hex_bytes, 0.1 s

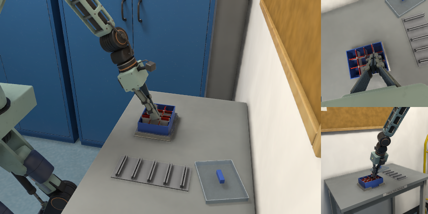R -9 534 835, 46 88 -10, -21 -1 -98, 1. Base. Camera 608, 1 52 85, 100 -2 0

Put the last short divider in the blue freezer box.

7F5802815800800800FFF800800800
